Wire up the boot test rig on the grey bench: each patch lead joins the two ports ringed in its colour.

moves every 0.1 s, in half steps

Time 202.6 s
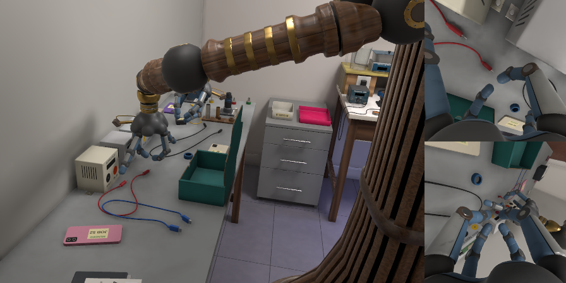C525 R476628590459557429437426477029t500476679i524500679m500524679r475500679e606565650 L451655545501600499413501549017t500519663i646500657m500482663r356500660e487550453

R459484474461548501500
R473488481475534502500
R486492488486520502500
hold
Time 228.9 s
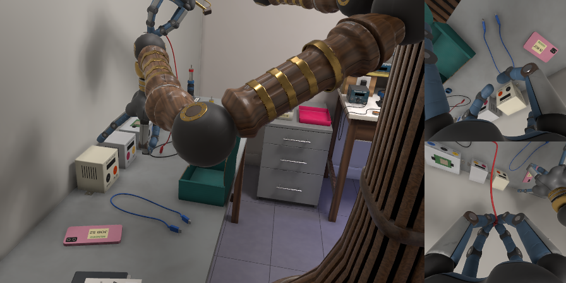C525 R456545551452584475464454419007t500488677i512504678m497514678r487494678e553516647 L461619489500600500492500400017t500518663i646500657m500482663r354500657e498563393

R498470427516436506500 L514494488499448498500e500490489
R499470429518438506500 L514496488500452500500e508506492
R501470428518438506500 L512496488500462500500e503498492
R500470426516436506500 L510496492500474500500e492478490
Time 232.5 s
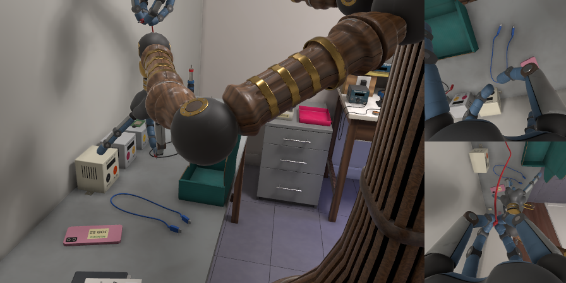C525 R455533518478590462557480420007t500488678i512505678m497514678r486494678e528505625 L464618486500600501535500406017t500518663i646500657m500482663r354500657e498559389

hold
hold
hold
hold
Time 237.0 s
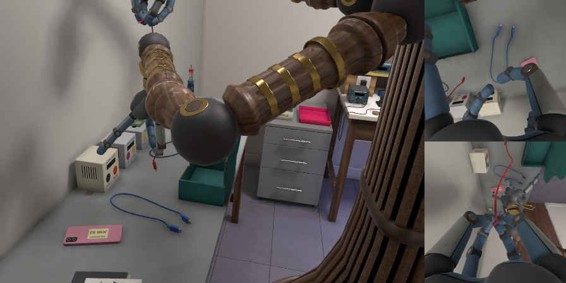C525 R455534519478590462557480420007t500488678i512505678m497514678r486494678e528506626 L464618486500600501535501406017t500518663i646500657m500482663r354500657e498559389

R505538513e509520511
R506550524
R509558542
R513560557
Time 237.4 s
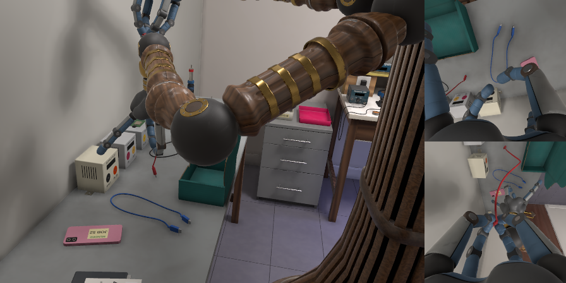C525 R456545524478590462557480420007t500488678i512505678m497514678r486494678e532513630 L464618486500600501535501406017t500518663i646500657m500482663r354500657e498559389

R514562566e541546537
R514562566e542542534
R514560566e544542532
R513562564e545544529
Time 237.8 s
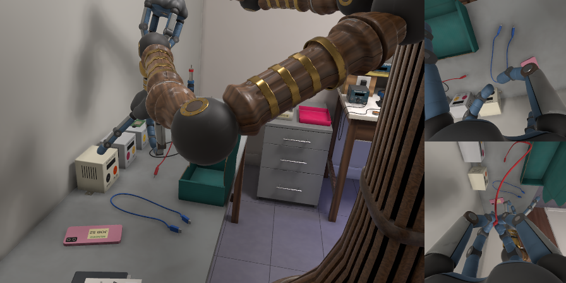C525 R459559539478590461557479420007t500488678i512505678m497514678r486494678e543523639 L464618487500600501535501406017t500518663i646500657m500482663r354500657e499559389

R513562564
R513562564 L500500500498498501500
R514562566503502501500 L499500509498488501500
R514562566503504501500e550536522 L495500519500476500500
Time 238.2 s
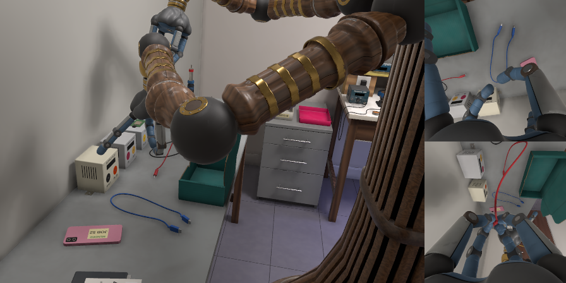C525 R461573553477590462556480420007t500488678i512505678m497514678r486494678e555533646 L464618487500600500538500408017t500518663i646500657m500482663r354500657e498560390

R513562568503504501500e552534522 L490504532500460500500
R513562568501504502500e553540517 L486506540500448500500
R515564567501506502500r532506478e551538513 L484504546500444500500
R514564566503506501500e550536512 L485504547500444500500
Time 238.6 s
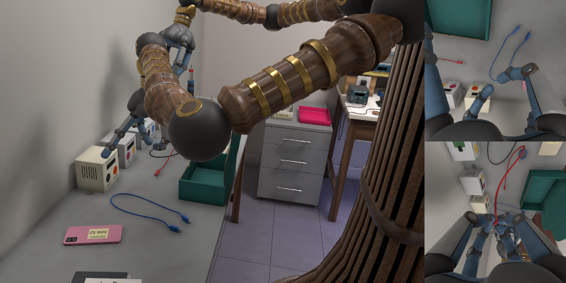C525 R464587569475589463554481418007t500488678i512505678m497514678r486494678e568542650 L460619496501600500569499428017t500518663i646500657m500482663r354500657e496563400

R514562566503506501500e549538508 L486508545501448502500
R514564566501506502500e548536506 L490512543501454502500
R512562566501506502500e545532505 L493514542501462502500
R513560562e542530502 L494516544501468502500
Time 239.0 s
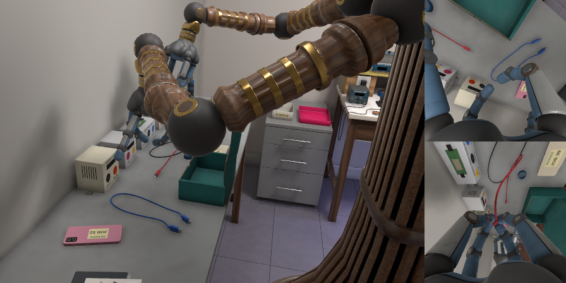C525 R467602584473589464550481416007t500488678i512505678m497514678r486494678e581550652 L458622507500600499590499457017t500518663i646500657m500482663r354500657e495567411

R512548549503504501500 L496520543503474501500
R509532531 L498524542503480501500
R506514515t500523484i465495474m503466475r536506474 L500526541500486500500
R502504506t500520487i469495478m503470479r532506478 L500526541501490502500
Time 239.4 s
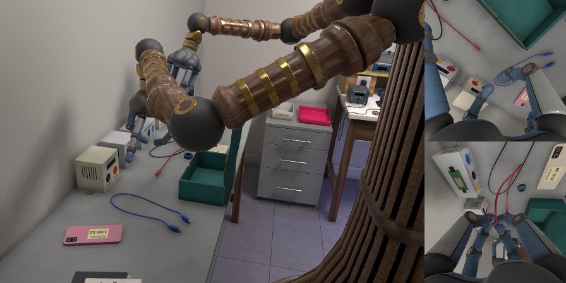C525 R468610592472589465549482415007t500488678i512505678m497514678r486494678e587554652 L457627517501600499596499472017t500518663i646500657m500482663r354500657e495569421

L502528542501490502500e496502543
L504526542501492502500
L502520532501494502500
L501512519
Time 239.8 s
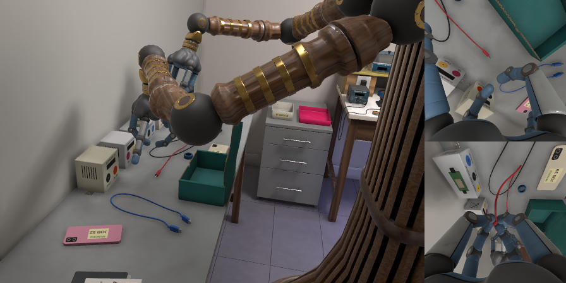C525 R468610593472589465549482415007t500488678i512505678m496514678r486494678e586554652 L457633526500600499598500479017t500518663i646500657m500482663r354500657e494570429

L501506508
L503502501
L504500498502500499500
hold
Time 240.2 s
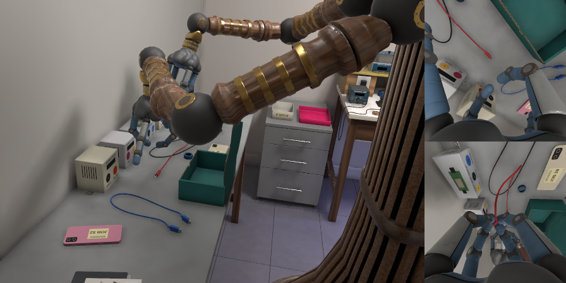C525 R468610593472589465549482415007t500488678i512505678m496514678r486494678e586554652 L457634527500600500598500479017t500518663i646500657m500482663r354500657e495571430

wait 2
L501498497
R502496495
L500498496
hold
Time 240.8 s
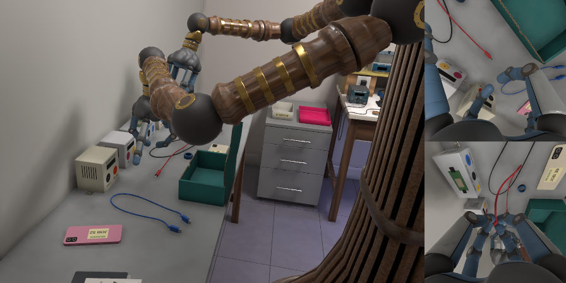C525 R468610592472589465549482415007t500488678i512505678m496514678r486494678e586554652 L457634527500600500598500479017t500518663i646500657m500482663r354500657e495571430

R501498497
hold
L502500499
L503514501
L503534503501502502500
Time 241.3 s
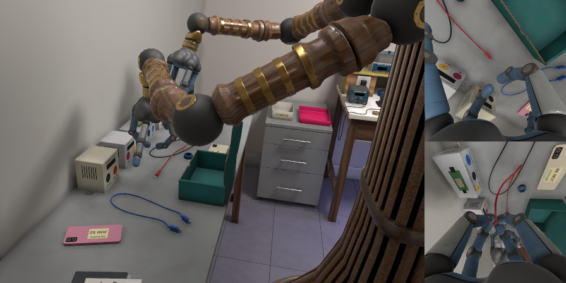C525 R468610592472589465549482415007t500488678i512505678m496514678r486494678e586554652 L457637528500600500598500479017t500518663i646500657m500482663r354500657e495571430

L504556505501506502500
L505570507500508500500e510516518
L506576508500508500500e511516521
L504574509501506502500e514520522
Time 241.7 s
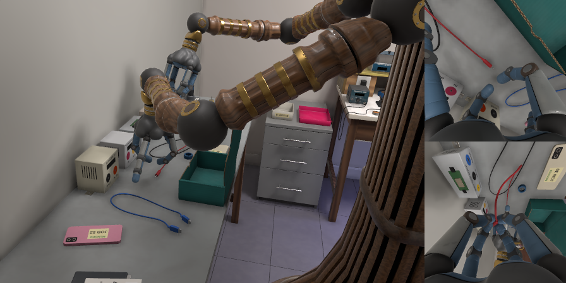C525 R468610592472589465549482415007t500488678i512505678m496514678r486494678e586554652 L457653530500600499596499473017t500518663i646500657m500482663r354500657e498575433

L503570507501506502500e514520522
L504562505501506502500e513516521
L505548502
L502532499
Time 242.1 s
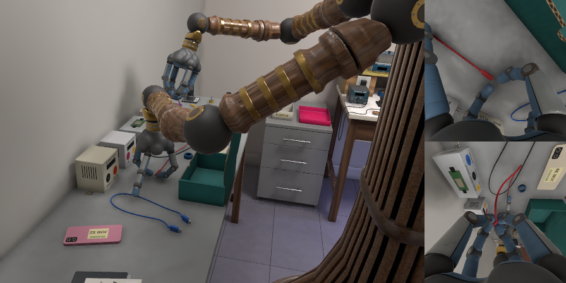C525 R468610592472589465549482415007t500488678i512505678m496514678r486494678e586554652 L458666531500600499596500471017t500518663i646500657m500482663r354500657e501579437

L501520497
L501510497502500499500
hold
Lm500500501
Lt500501501
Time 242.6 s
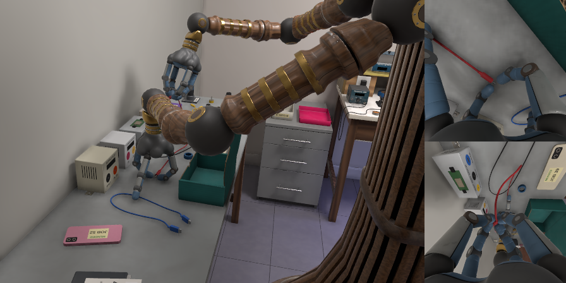C525 R468610592472589465549482415007t500488678i512505678m496514678r486494678e586554652 L457667531500600500596500471016t500518662i646500657m500482662r354500657e501580437

hold
L504504498t500498501m500501501
Lt500496501m500504501
hold
Lt500496501m500504501
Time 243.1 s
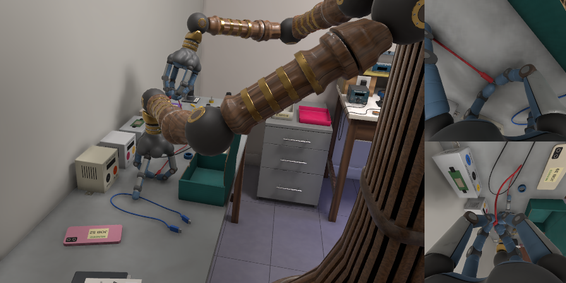C525 R468610592472589465549482415007t500488678i512505678m496514678r486494678e586554652 L458667531500600500596500471007t500513662i646500657m500486662r354500657e501580437

Lt500496501m500504501
Lt500496501m500504501
Lt500496501m500504501
Lt500497501m500504501
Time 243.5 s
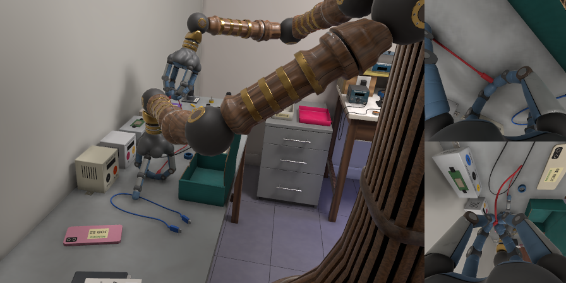C525 R468610592472589465549482415007t500488678i512505678m496514678r486494678e586554652 L458667531500600500596500471000t500508662i646500657m500491662r354500657e501580437

Lt500499499i500500501m500503498r501500501
Lt500499498i497500503m500503497r504500503
Lt500497498i495500504m500505497r505500505
Li494500505r505500505
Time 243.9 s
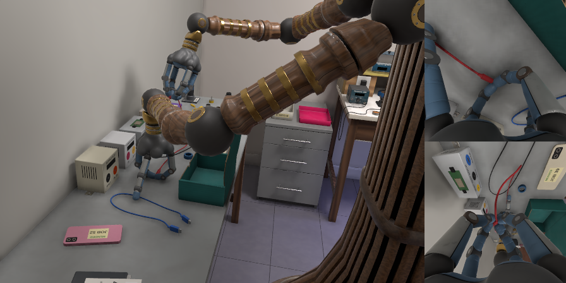C525 R468610592472589465549482415007t500488678i512505678m496514678r486494678e586554652 L458667531500600500596500471000t500508661i642500661m500492661r357500660e501580437

Li495500504m500506497r505500504
Lt500496498i496500503r502500501
Lt500496497i496500503m500507495r502500501
Lt500495497i496500503m500508495r505500504
Lt500495496i496500503m500509494r506500505
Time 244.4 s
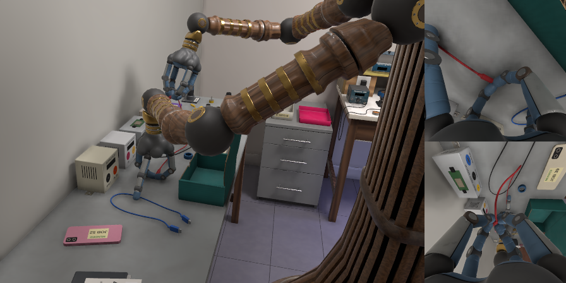C525 R468610592472589465549482415007t500488678i512505678m496514678r486494678e586554652 L458667531500600500596500471000t500507662i639500663m500492662r359500662e501580437

L503498497
L503490497t500494496i495500504m500510493r506500505
L501472497t500493495i494500504m500511492
L502456499
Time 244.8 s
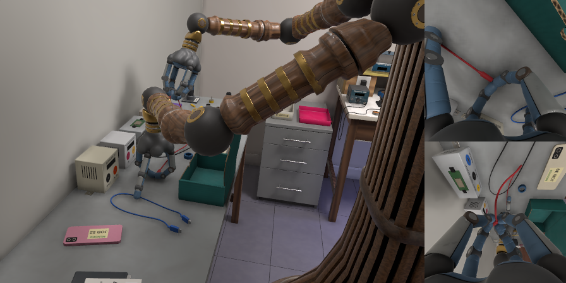C525 R468610592472589465549482415007t500488678i512505678m496514678r486494678e586554652 L458665531500600500596500471000t500507662i635500667m500492662r364500666e501580437

L503452497t500492494i497500502m500512490r501500500
L503458497e485480500
L501474497t500492493i498500502m500514489r501500500
Lt500491492i498500502m500514488r505500503
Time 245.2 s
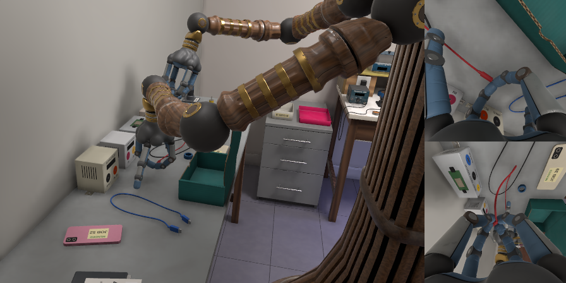C525 R468610592472589465549482415007t500488678i512505678m496514678r486494678e586554652 L458656531500600500596500471000t500507662i632500668m500492662r366500667e499577435

Li497500502m500515487
hold
Lt500490491i499500500m500516486r503500502
Lt500489491i498500501m500517485r503500502
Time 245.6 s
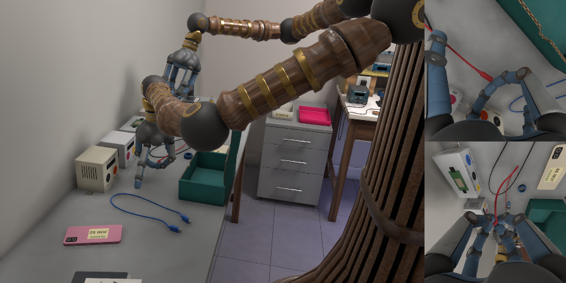C525 R468610592472589465549482415007t500488678i512505678m496514678r486494678e586554652 L458656531500600500596500471000t500507662i629500670m500492662r371500670e499577435

R502498499498506501500 L501492497503506501500
R502496499495518498500 L503476497509516505500t500488490i497500502m501518484r503500502
R503492497491532495500 L503456497517530510500t500488489m501519483
R507490495488546492500t500523484i465495474m504466475r536506474e512514497 L501438493526546515500i497500501m500520482r502500501
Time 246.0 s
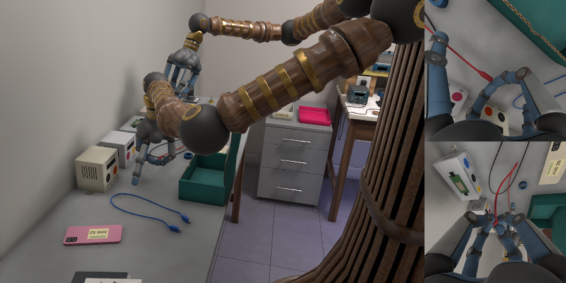C525 R468610593469589466537478410007t500488678i512505678m496514678r486494678e588556652 L458652531497600507591506459000t500507662i626500672m500492662r374500672e499577429

R507490495483556490500t500525482i462495470m504463471r539506470e516518496 L499426492531556517500
R505490496483560490500t500528479i459495465m503459466r542506465 L500422494532560519500t500487488i498500501m500521481r502500501
R505490496483560490500i459495466 L500420494532560519500i498500501m501522480r502500501e507486423
R504490498483562490500m504460467 L500422494532560519500t500486487m501522479r503500501e508486430
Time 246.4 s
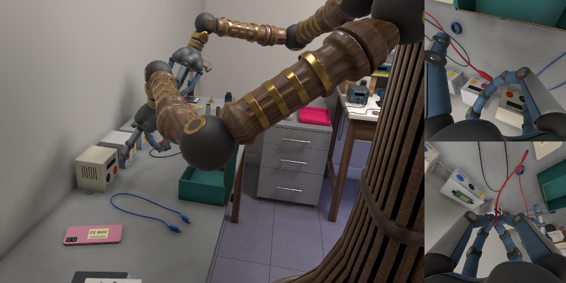C525 R469608592461587470493465407006t500488677i512505678m496514678r486494678e593560651 L457635531491594533562531428000t500507662i624500673m500492662r376500673e500575410

R504490498483562490500m504460467 L498422494534560518500i498500501m501523478r503500501e509488438
R505488496483560490500 L498424494533560517500t500485486i498500501r503500501
R505488496483560490500 L495422493533560517500i498500501m500524477r502500501
R505490496483560490500 L496422495533560517500t500484485i497500502m500525476r502500501
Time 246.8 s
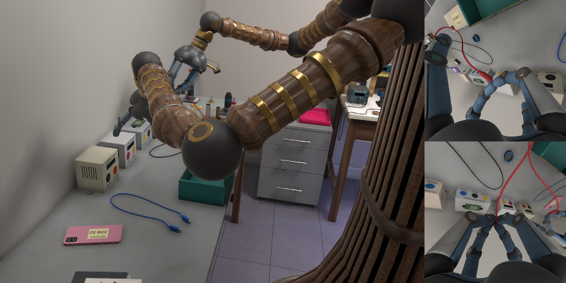C525 R469605592455587478449455426006t500488677i512505677m496514678r486493678e594567648 L457617531500582557519556419000t500507662i621500674m500492662r379500674e502573398

R503490497484556492500 L496430495531554517500
R503492497489542494500 L497446497525542513500t500483484i497500501m501526474r502500501
R503496497493528494500 L499466498516528506500
R501496497497514497500 L502482499508514503500t500483483i498500501m501527473r503500502
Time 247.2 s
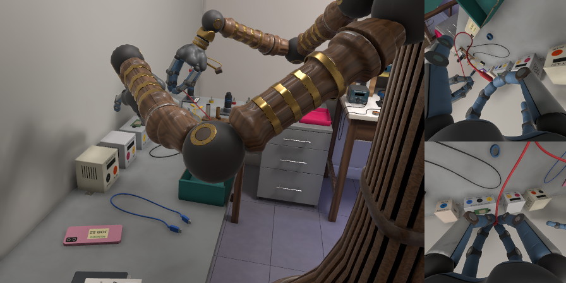C525 R469604592454587485426453452006t500488677i512505677m496514678r486493678e593572644 L456605531513571569488570430000t500507662i618500676m500492662r381500675e503572396

L501492497503506501500t500484485m500525476
Rt500524483i464495472m504464472r538507471 Lt500486487i501500500m500522479r500500501
R503498497500500500500t500519487i470495479m504470479r531507478 Lt500488489i502500499m501519483r497500499
Lt500488490i504500498r495500498
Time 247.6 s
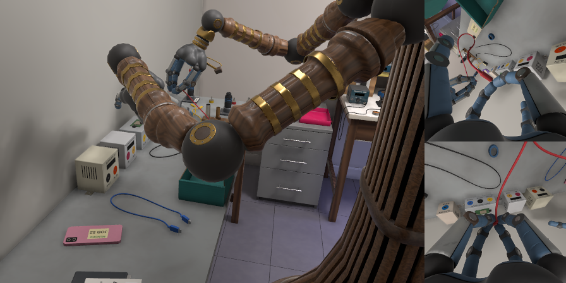C525 R469604592454588485425453454007t500488677i512505678m496514678r486494678e593572644 L456604531515571569486571431000t500507662i619500676m500492662r381500676e502572396

Lt500488489i505500498m501520482r496500497
hold
R495500489498500501500 L498502494t500487488i502500499m500521481r498500499e499496498
R482502468494500502500 L489506485504500500500e504502494
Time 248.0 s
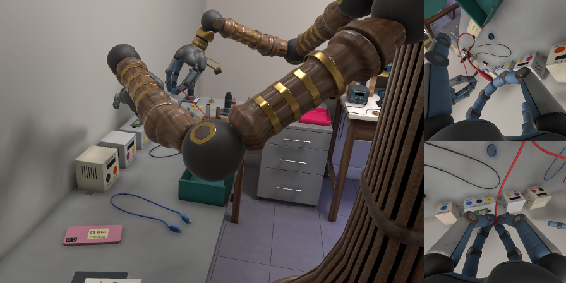C525 R468604591454587484425452454007t500488677i512505678m496514678r486494678e592573644 L456605531515570569486571431000t500507662i623500674m500492662r377500673e502572396

R467506442492500506500 L477512471506500500500t500486487i499500500m501522479
R453512418488498507500e451524471 L465520458508500499500t500485487m501523479r502500501
R446516406486496508500t500521486i468495476m504468477r534506476e444524465 L460524451510500498500
R443516405486496508500e444528458 L460524451510500498500t500485486i499500501m500524477r502500501
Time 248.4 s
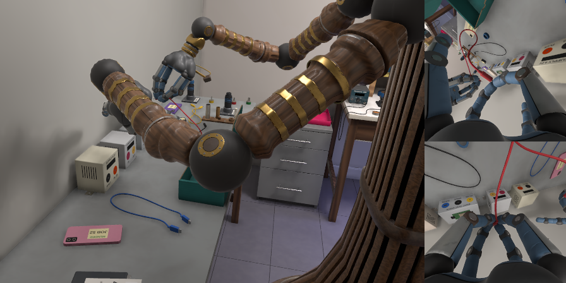C525 R457607573450583475428444458007t500488677i512505678m496514678r486494678e583577638 L448610522516565574486576436000t500507662i622500674m500492663r378500674e506575393

R446516407484498509500t500524484i464495473m504465473r537506472e446532453 L459524452510498498500
R447518409484498509500t500526481i461495468m504461469r541506468e452532453 L459524452510498498500t500484485i497500501m501526475r502500501
R454536421486498508500t500528480i459495466m504460467r542507466e463534453 L462524455510500498500
R467568442e483538455 L465524458508500499500t500483484i497500501m501527474r503500501
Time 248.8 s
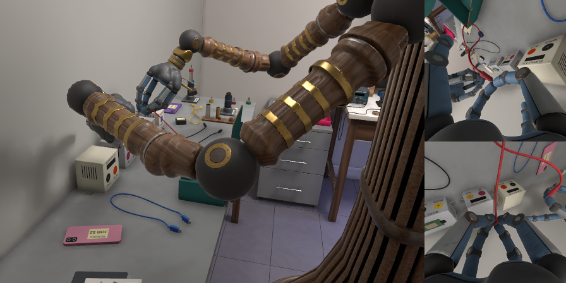C525 R445615555447578466432437463006t500489677i511506677m495514678r486493678e572584628 L438615512517559579488581442000t500507662i619500675m500492663r380500675e509578392

R479592461497500503500e498542458 L474530470506500500500
R487598473e505540461 L487534484t500482483i498500501m500528472r503500501
R494584485e507532469 L498532496
R500558494 L502524499
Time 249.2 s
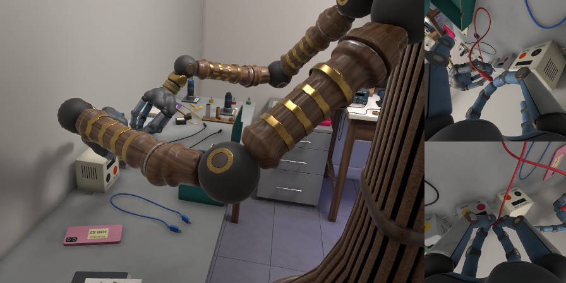C525 R442634549446577465432436463004t500489677i507509675m490513676r486490678e573592620 L436622509517557580488582444000t500507663i617500676m500492663r383500676e510581394

R503534501t500526480i464491470 L502516499t500484485m501525476
R503514501t500525481i467490472m510464471r541510468 Lt500486488i501500500m501522480r499500500
R503504501t500519486i476490481m512471479r534511476 L503500501t500487489i503500499m501520482r496500499
R503500501t500517489i482489487m515476484r531513479 Li505500498r495500498
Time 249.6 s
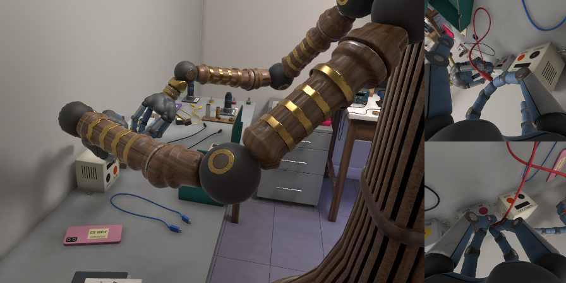C525 R442637549446577465432436463000t500490676i500511670m483509673r486486677e574594619 L436624509517557580488582444000t500507663i619500676m500492663r380500675e511581394

Lt500487488m500521481r496500498
L504498498t500486487m500522479
hold
Lt500485486m501523478
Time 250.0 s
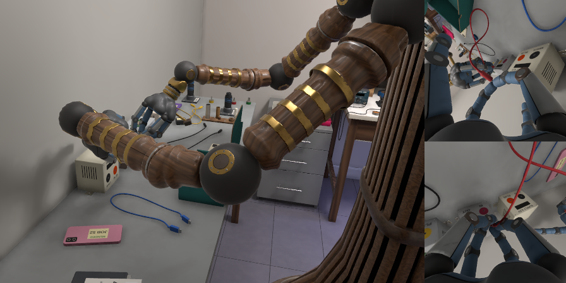C525 R442637549446577465432436463000t500490677i500511671m484509673r486486678e574594619 L436624509517558580488582444000t500507663i622500674m500492663r378500674e511582394

hold
R503498501 L503498501t500484486i499500500m501524477r502500501
Lt500484485i498500501m500525476
Lm500526475r503500501
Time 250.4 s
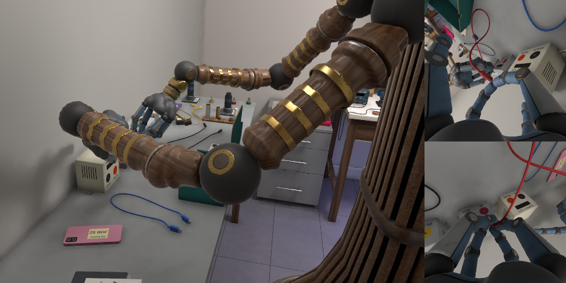C525 R442637550446577465432436463000t500490677i500511671m484509673r486486678e574594619 L436624509517558580488582444000t500507663i621500675m500492663r379500675e511582394

Lt500483484i498500501m501526474
hold
Rt500516490i485489489m516479487r530514481 Lt500482483i498500501m501527473r502500501
Rt500511493i491489494m516485492r523514486 Li498500501m500528472
Rt500508495i495489497m516489495r519514489
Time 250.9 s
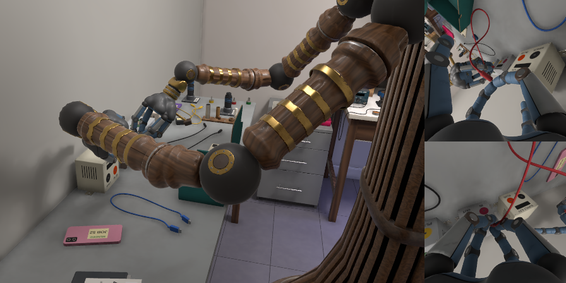C525 R442637550446577465432436463000t500490677i501511672m484509674r486486678e574594619 L436624509517558580488582444000t500507663i618500676m500492663r382500676e511582394

Rt500507496i497489499m516491497r517514492 Li498500501r502500501
Rt500506497i498489499m515493497r515514493 Lt500484485m501525476r501500500
Rt500506497i497490499m513493497r513513494 Lt500486488i501500499m501522480r499500499
Rt500506497m511493497 Lt500487489i504500498m501520482r496500498
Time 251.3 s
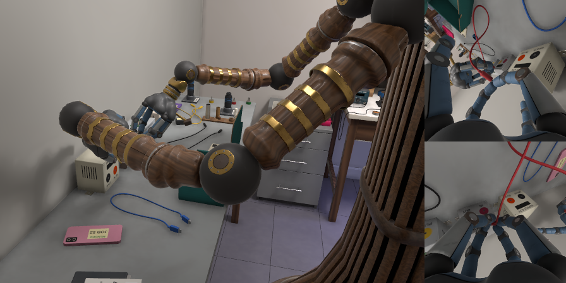C525 R442637550446577465432436463006t500488678i509508676m492513677r485489679e574594619 L436624509517558580488582444000t500507663i618500676m500492663r383500676e511582394

Rt500505497i494492497r512511494 Lt500487488i505500497m500521481r495500498
Ri494492497m508492496 Lt500486488i504500498m500522480r495500498
Rt500505497m506492496r511509495
Lt500485487m501523479r499500500
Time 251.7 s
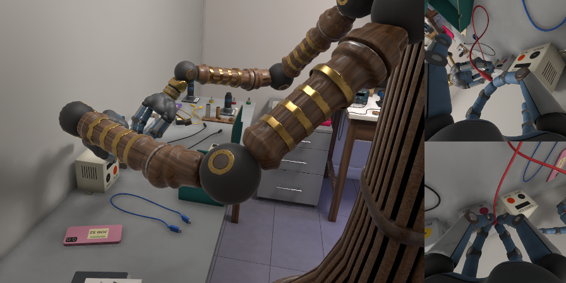C525 R442637550446577465432436463008t500487679i512506678m496515679r485493679e574594619 L436624509517558580488582444000t500506663i622500674m500492663r378500674e511582394

Rt500505497i492495496m503492496r510507495 Lt500485486m501524477
R502500499501500502500r510506495
R502506499508496503500 Lt500484485i499500501m500525476r502500501
R504514498516490506500i491496496m502492496r509505496 Li498500501m500526475
